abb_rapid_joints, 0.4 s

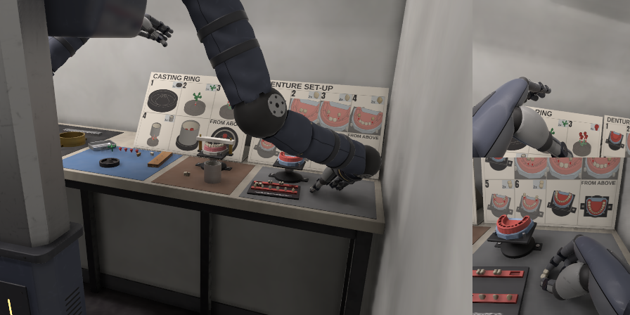R joints -5 25 34 56 87 -61 -49, 398 -478 19, 23 59 -78, 97 -24 10, 5, tips 16 33 125, 16 61 126, 7 44 68, -10 42 60, -22 40 55. L joints 16 13 -21 122 16 -56 60, 561 35 395, 39 -74 -55, -92 -26 -29, 96, tips 15 12 123, 21 -106 124, 4 -106 125, -13 -107 122, -28 -104 102. Torso joints 929. Base. Camera -594 -497 410, 92 23 -31, 25 -97 3
T_ROB_R: MoveAbsJ [-5.3,24.7,34.5,56.4,87.3,-60.7,-49.0], vmax, fine, tool0;
T_ROB_R: g_MoveTo 4.7;
T_ROB_R: Set_thumb [16.0,32.9,125.0];
T_ROB_R: Set_index [15.7,61.4,126.1];
T_ROB_R: Set_middle [6.8,43.7,67.8];
T_ROB_R: Set_ring [-9.6,41.8,59.9];
T_ROB_R: Set_little [-21.6,40.2,54.7];
T_ROB_L: MoveAbsJ [16.5,12.6,-21.2,121.7,15.6,-56.3,60.2], vmax, fine, tool0;
T_ROB_L: g_MoveTo 96.0;
T_ROB_L: Set_thumb [15.0,12.0,123.1];
T_ROB_L: Set_index [21.1,-105.6,124.2];
T_ROB_L: Set_middle [4.0,-106.2,125.3];
T_ROB_L: Set_ring [-12.6,-106.9,121.5];
T_ROB_L: Set_little [-28.1,-104.4,102.2];
Set_torso [928.9];
Set_base [0.0,0.0,0.0];

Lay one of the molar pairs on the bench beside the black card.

T_ROB_R: MoveAbsJ [-4.8,24.7,34.5,55.2,87.4,-60.6,-49.9], vmax, fine, tool0;
T_ROB_R: g_MoveTo 0.0;
T_ROB_R: Set_thumb [16.3,39.4,123.4];
T_ROB_R: Set_index [16.5,55.1,124.3];
T_ROB_R: Set_middle [6.7,43.7,68.0];
T_ROB_R: Set_ring [-9.8,41.0,59.7];
T_ROB_R: Set_little [-21.0,39.6,54.5];
T_ROB_L: MoveAbsJ [16.5,12.6,-21.2,121.6,15.6,-56.3,60.2], vmax, fine, tool0;
